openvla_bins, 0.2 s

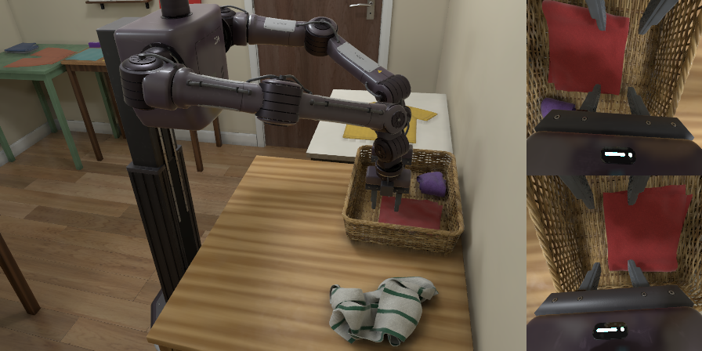R 340 83 1188, 12 75 66, 95 10 -28, 50. L 375 24 1271, 3 91 41, -95 -10 29, 49. Base. Camera 820, -8 -84 -54

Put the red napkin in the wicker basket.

130 138 138 127 131 124 115 130 141 135 127 128 124 113 128 128 128
